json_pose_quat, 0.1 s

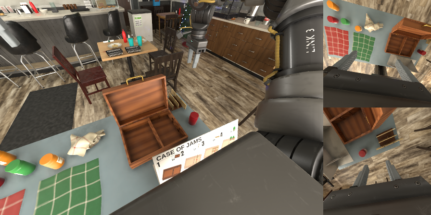R 559 -426 393, -1 1 -100, 99 -16 -1, 49. L 488 200 596, 0 0 -100, 0 -100 0, 110. Base. Head -26 49. Camera 121 -34 671, 60 -29 -75, -43 -90 0
{"right": {"position": [0.559, -0.426, 0.393], "rotation": [0.005, -0.762, -0.648, 0.000], "gripper": 0.049}, "left": {"position": [0.488, 0.200, 0.596], "rotation": [0.000, -1.000, 0.000, 0.000], "gripper": 0.110}, "base": [0.000, 0.000, 0.000], "head": [-0.449, 0.849]}

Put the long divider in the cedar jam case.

{"right": {"position": [0.574, -0.432, 0.373], "rotation": [0.001, -0.810, -0.586, -0.002], "gripper": 0.044}}
